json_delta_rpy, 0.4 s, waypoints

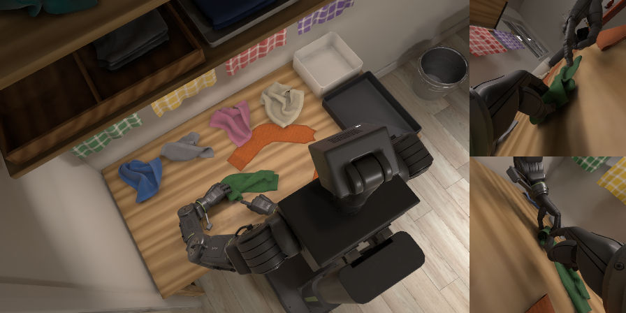R 295 126 829, 34 16 -93, 83 41 37, 0, tips 27 65 79, 24 93 101, 4 34 53, -8 32 49, -18 31 46. L 403 190 822, 12 -52 -85, -19 83 -53, 10, tips 13 -31 102, 18 -54 105, 3 -54 105, -11 -51 103, -24 -51 92. Base. Camera -42 253 2288, 36 -11 -93, -51 -85 -10

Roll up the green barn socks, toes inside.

{"right": {"position": {"x": 0.1, "y": 0.4, "z": -1.0}, "rotation": {"roll": 0.0, "pitch": 0.1, "yaw": -0.2}, "thumb": {"thumb_x": -0.1, "thumb_y": -0.1, "thumb_z": 0.0}, "index": {"index_x": 0.0, "index_y": -0.7, "index_z": -0.1}, "middle": {"middle_x": 0.0, "middle_y": 0.0, "middle_z": -0.1}, "ring": {"ring_x": -0.2, "ring_y": -0.5, "ring_z": 0.2}, "little": {"little_x": 0.4, "little_y": -0.2, "little_z": -0.1}}, "left": {"position": {"x": -1.4, "y": -6.2, "z": 16.0}, "rotation": {"roll": 14.0, "pitch": 1.0, "yaw": -2.4}, "grip": 0.00, "thumb": {"thumb_x": 0.9, "thumb_y": -6.9, "thumb_z": -2.0}, "index": {"index_x": -0.6, "index_y": 6.3, "index_z": -2.0}, "middle": {"middle_x": 0.2, "middle_y": 2.3, "middle_z": -0.9}, "ring": {"ring_x": 0.2, "ring_y": 0.7, "ring_z": -0.4}, "little": {"little_x": 0.1, "little_y": -0.3, "little_z": 0.0}}, "base": {"forward": 0.0, "left": -0.2, "turn_left": 0.0}}
